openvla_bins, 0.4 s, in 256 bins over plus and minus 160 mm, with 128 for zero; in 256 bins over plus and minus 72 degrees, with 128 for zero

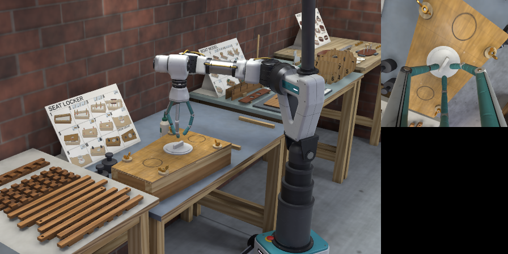R -47 26 2069, -1 93 37, 80 23 -55, 32, tips 0 -23 200, 19 12 200, -19 11 200. Base. Camera 971, 1 -93 -37

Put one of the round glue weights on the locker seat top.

128 128 127 128 128 128 47 128 128 128 128 128 128 128 128 128 176 164 117
